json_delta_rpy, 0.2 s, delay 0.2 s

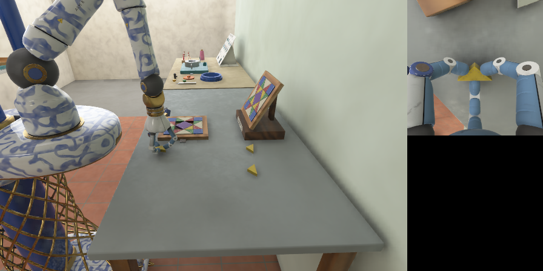R 344 111 12, 0 0 -100, 68 -73 0, 21, tips 0 -19 132, 16 8 132, -16 9 132. Base. Camera 505 -609 470, 1 87 -49, 100 -1 -1

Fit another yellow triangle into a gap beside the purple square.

{"arm": {"position": {"x": 18.2, "y": 36.4, "z": 13.0}, "rotation": {"roll": 0.1, "pitch": 0.0, "yaw": -4.5}, "grip": 0.04}}
